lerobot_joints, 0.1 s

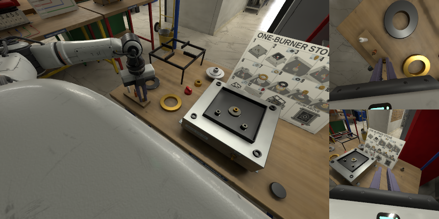R joints 119 102 -95 127 -80 56 0, 456 -336 1113, 73 39 -56, 47 -88 0, 19. L joints 41 76 -49 115 -102 88 96, 376 385 837, 0 0 -100, 88 -48 0, 13. Torso joints 341. Base. Camera 127 46 1301, 46 37 -81, 63 -78 0
{"right_j1.pos": 119.2, "right_j2.pos": 101.7, "right_j3.pos": -95.4, "right_j4.pos": 127.3, "right_j5.pos": -79.7, "right_j6.pos": 56.0, "right_j7.pos": -0.2, "right_grip.pos": 15, "left_j1.pos": 41.2, "left_j2.pos": 76.3, "left_j3.pos": -48.6, "left_j4.pos": 114.6, "left_j5.pos": -101.9, "left_j6.pos": 88.3, "left_j7.pos": 95.6, "left_grip.pos": 10, "t1.pos": 341.3, "forward.pos": 0.0, "left.pos": 0.0, "turn_left.pos": 0.0}

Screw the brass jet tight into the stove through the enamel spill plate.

{"right_j1.pos": 119.2, "right_j2.pos": 101.7, "right_j3.pos": -95.4, "right_j4.pos": 127.3, "right_j5.pos": -79.7, "right_j6.pos": 56.0, "right_j7.pos": -0.2, "right_grip.pos": 15, "left_j1.pos": 41.2, "left_j2.pos": 76.3, "left_j3.pos": -48.6, "left_j4.pos": 114.6, "left_j5.pos": -101.9, "left_j6.pos": 88.3, "left_j7.pos": 95.6, "left_grip.pos": 0, "t1.pos": 341.3, "forward.pos": 0.1, "left.pos": 0.0, "turn_left.pos": 0.0}
